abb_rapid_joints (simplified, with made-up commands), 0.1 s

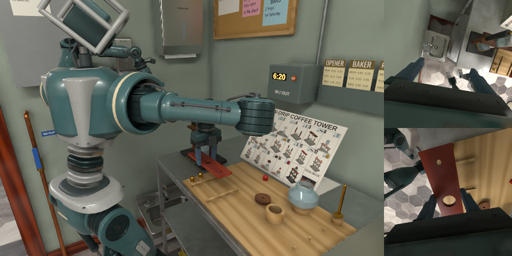R joints 90 81 -104 139 -100 81 -7, 287 -287 152, 0 0 -100, 91 -41 0, 57. L joints 136 45 -130 97 -60 66 -164, 511 226 348, 24 -19 -95, -40 -91 8, 110. Torso joints 439. Base. Camera -385 -722 566, 76 56 -33, 59 -81 -2
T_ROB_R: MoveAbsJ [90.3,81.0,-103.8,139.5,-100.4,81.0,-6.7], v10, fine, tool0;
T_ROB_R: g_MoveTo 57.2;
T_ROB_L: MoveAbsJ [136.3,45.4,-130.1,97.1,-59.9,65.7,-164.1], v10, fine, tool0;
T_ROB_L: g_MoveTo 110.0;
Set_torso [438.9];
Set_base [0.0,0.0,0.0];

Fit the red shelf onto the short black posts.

T_ROB_R: MoveAbsJ [99.9,72.8,-100.1,135.3,-88.4,87.4,-3.8], v400, fine, tool0;
T_ROB_R: g_MoveTo 45.9;
T_ROB_L: MoveAbsJ [136.4,45.4,-130.0,97.0,-59.8,66.0,-164.1], v10, fine, tool0;
Set_torso [437.2];
Set_base [0.1,0.1,0.0];
